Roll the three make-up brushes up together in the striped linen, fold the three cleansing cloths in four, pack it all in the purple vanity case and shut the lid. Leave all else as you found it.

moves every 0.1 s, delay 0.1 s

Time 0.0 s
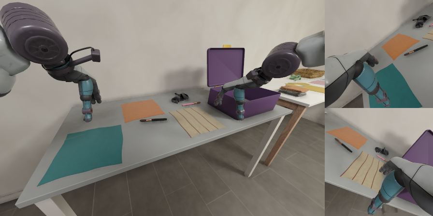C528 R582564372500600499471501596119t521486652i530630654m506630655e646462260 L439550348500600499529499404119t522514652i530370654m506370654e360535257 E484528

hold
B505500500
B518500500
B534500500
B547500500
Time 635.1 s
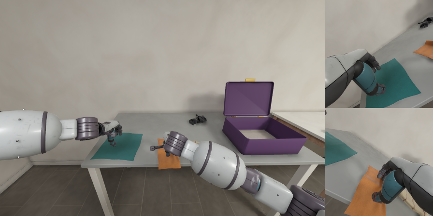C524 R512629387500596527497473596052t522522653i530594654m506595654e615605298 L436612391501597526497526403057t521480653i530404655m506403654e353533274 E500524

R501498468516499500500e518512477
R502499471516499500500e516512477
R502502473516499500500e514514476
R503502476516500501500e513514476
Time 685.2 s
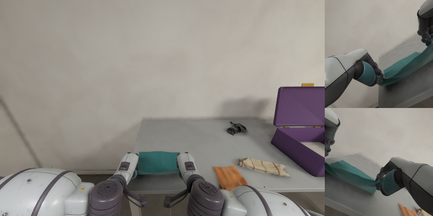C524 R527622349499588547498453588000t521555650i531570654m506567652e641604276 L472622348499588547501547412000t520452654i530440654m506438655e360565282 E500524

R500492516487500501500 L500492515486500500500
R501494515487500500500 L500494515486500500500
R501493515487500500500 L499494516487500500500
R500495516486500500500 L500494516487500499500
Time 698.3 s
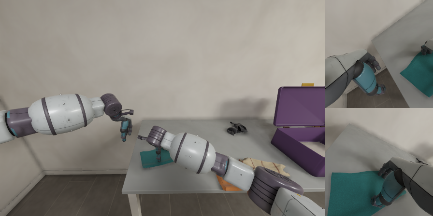C524 R504642391500600500539500592080t521508653i530608655m506608654e595599311 L449611397500598483499483402056t521480653i530404654m506403654e370544295 E500524

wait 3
R500501500
R500502500
R500503500
Rm501501500
R503503499499498500500
R507503497499494501500
R510503495499490501500
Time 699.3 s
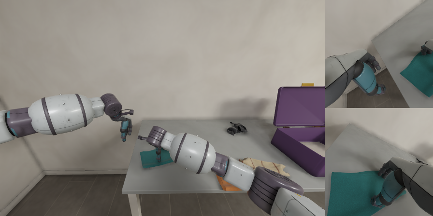C524 R505642391501600500538500592080t521508653i530608655m506608654e596600311 L449611397500598483499483402056t521480653i530404654m506403654e370544295 E500524

R512503493500488500500m499501501
R513503493500487500500
R513503493499485501500
R514504492499484501500
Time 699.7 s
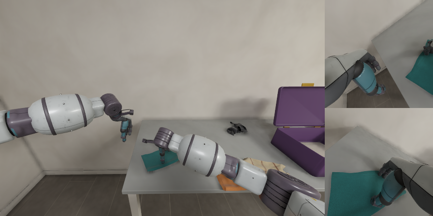C524 R509642389500600500523499597080t522508653i530608655m506609654e605599308 L449611397500598483499483402056t521480653i530404654m506403654e369544295 E500524

R515504492499484500500
R516504491499484500500t500500501
R516503491499483501500m499499501
R516504491499482501500
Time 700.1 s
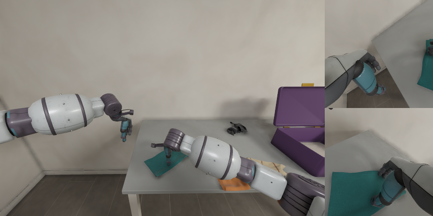C524 R515642386501600500500500600080t522508653i530608655m506609654e616597303 L449611397500598483499483402056t521480653i530404654m506403654e370544295 E500524

R517504491500482500500t499498500
R518504490499482500500t499502500i500498500m500499500
R518504490499482501500t499507499i500495500m500497499
R518504491499482501500t500512499i500492500m500496499
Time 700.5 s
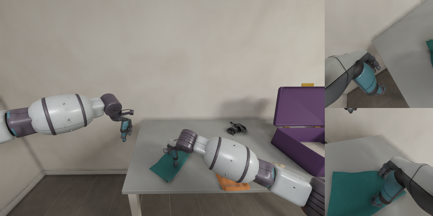C524 R521642382501600500474500597080t522508654i530608655m505609655e627594297 L449611397500598483499483402056t521480653i530404654m506403654e370544295 E500524

R518504490500482500500i500493500m500495500
R518503490500483500500t499506500i500494500m500495500
R518503490500483500500m500494500
R518503491500484501500t498499500i500497500
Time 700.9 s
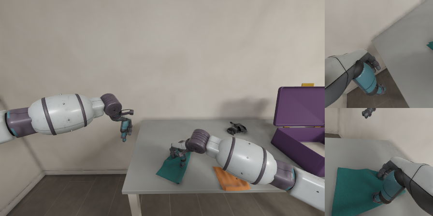C524 R528642378501600500451500587061t523520653i530600655m506604654e637590291 L449611397500598483499483402056t521480653i530404654m506403654e370544295 E500524

R518503491500484501500i500497500m500496500
R518503491499485500500m500497500
R518503491499486500500
R517503491500488500500m500498500
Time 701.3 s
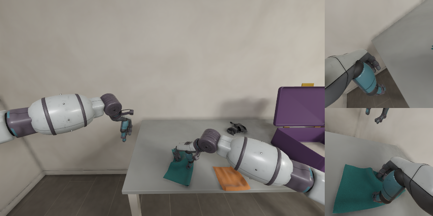C524 R536642374500600500432500573056t522521653i530597655m506598654e644586286 L449611397500598483499483402056t521480653i530404654m506403654e369544295 E500524

R516503491500489500500i500499500
R515503491500492501500
R515504492i500499500
R515504492i500499500m500499500
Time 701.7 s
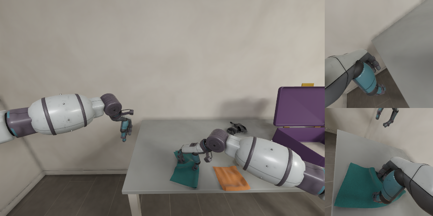C524 R542642371500600500422500562055t522521653i530596655m506597654e649583281 L449611397500598483499483402056t521480653i530404654m506403654e370544295 E500524

R515503492t500498501
R514503493
R513504493
R511504493t499499500i500499500m500499500
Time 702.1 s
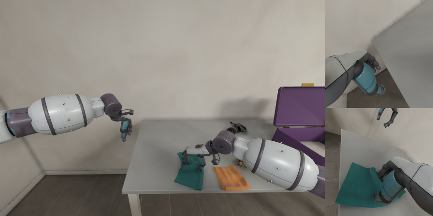C524 R548642368500600500421500562053t522522653i530596655m506596654e653582277 L449611397500598483499483402056t521480653i530404654m506403654e370544295 E500524

R510504494
R508504496i500498500
Rm500499500
Rt500498500
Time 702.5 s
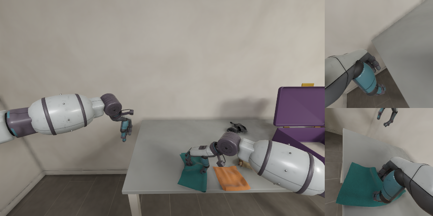C524 R552642366500600500421500562051t522524653i530595655m506595654e655581273 L449611397500598483499483402056t521480653i530404654m506403654e370544295 E500524

hold
Rm500499500
Rt500496501i500502500m500502500
Rt500489501i500509500m500508501
Rt500484501i500515500m500514501
Rt500483500i500514500m500513500
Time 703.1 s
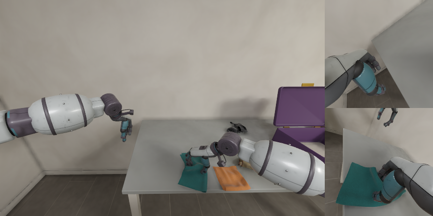C524 R552642366500600500421500562054t522522653i530597655m506597654e655581273 L449611397500598483499483402056t521480653i530404654m506403654e370544295 E500524

Rt500486499m500511499
Rt500490499m500508499
Rt500492500m500506500
Rt500494500
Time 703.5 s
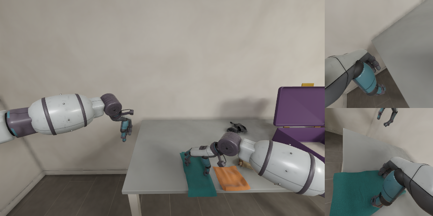C524 R552642366500600500421500562084t521506653i530610655m506611654e655581273 L449611397500598483499483402056t521480653i530404654m506403654e370544295 E500524

R500503499500500500500
Rt501500500m500501500
Rt501507500i500497500m500498500
Rt501513500i500494500m500496500
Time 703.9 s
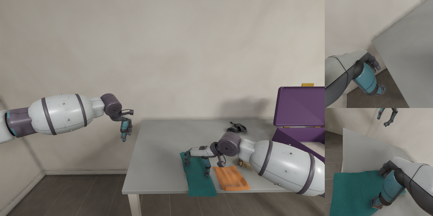C524 R552642366500600500422500562087t521503653i530610655m506612654e655581273 L449611397500598483499483402056t521480653i530404654m506403654e370544295 E500524

R500504500t501514500i500492500m500495500
R500504500m500495500
Rt500506500i500496500m500495500
R500503500t500503500
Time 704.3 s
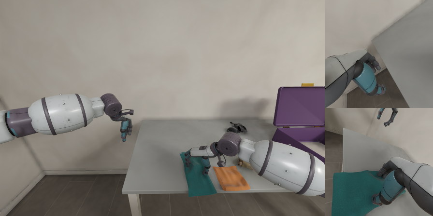C524 R552642366500600500421500562070t522515653i530604655m506607654e655581273 L449611397500598483499483402056t521480653i530404654m506403654e370544295 E500524

Rm500497501
Rt500501500
Rm500498500
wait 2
R500504500
hold
Rt500499500
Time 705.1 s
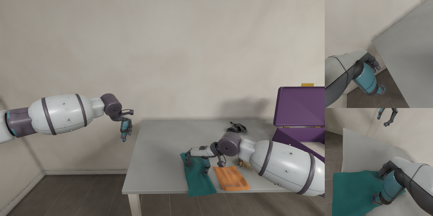C524 R552642366500600500421500562067t522515653i530602655m506603654e656581273 L449611397500598483499483402056t521480653i530404654m506403654e370544295 E500524

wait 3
Rt500495501i500504500m500504501
Rt500488501i500511500m500510501
Rt500485500i500514500m500513500
Rt500487500m500511500
Rt500490499m500509500
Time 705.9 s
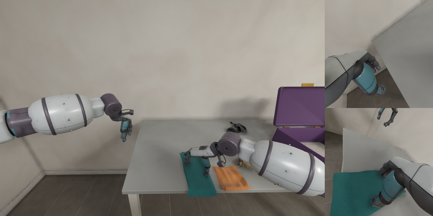C524 R552642366500600500421500562088t521505654i530614655m506612654e655581273 L449611397500598483499483402056t521480653i530404654m506403654e370544295 E500524

Ri500503500
Rt501493499m500506500
Rt501493499i500502499m500506500
R500503499i500501499
R500503498500501500500
R500503498500502500500
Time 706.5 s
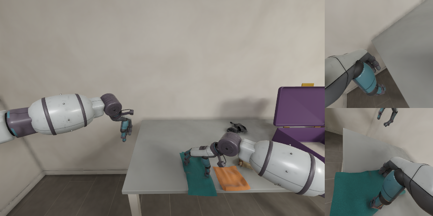C524 R552642366500600500422500562096t521500654i530617654m506616654e656581273 L449611397500598483499483402056t521480653i530404654m506403654e370544295 E500524

R500503498499503500500i500499500
R500503497499503500500t501494498
R500503497500502500500
hold
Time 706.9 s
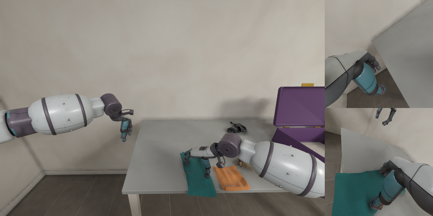C524 R552642365500600500424500565097t521500653i530616654m506617654e656581272 L449611397500598483499483402056t521480653i530404654m506403654e370544295 E500524

Rm500504501
Rt501495500
Rm500503501
hold
hold
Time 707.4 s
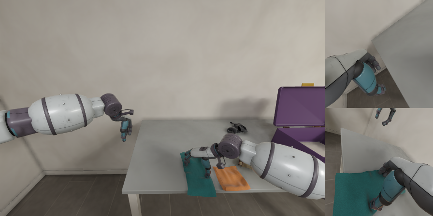C524 R552642365499600501424499565097t521499653i530616654m506617655e656581272 L449611397500598483499483402056t521480653i530404654m506403654e370544295 E500524

R500498500t501493499i500502500m500505500
R500494500
R500490500
R500487500t500502501m500498500
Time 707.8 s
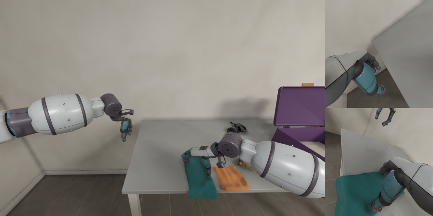C524 R552640365500600500424500565106t522493652i530618654m506621655e656581272 L449611397500598483499483402056t521480653i530404654m506403654e369544295 E500524

R500484500t499504501m500497500
R500483500t499504501
R500489500
hold
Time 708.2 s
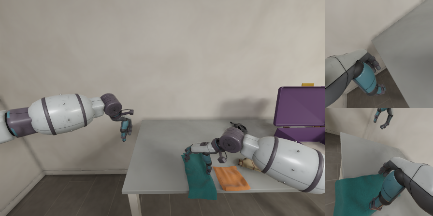C524 R552634365500600500424500565101t521497653i530618654m506619655e657579272 L449611397500598483499483402056t521480653i530404654m506403654e370544295 E500524

R500500500t500501500
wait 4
R500500499
hold
hold
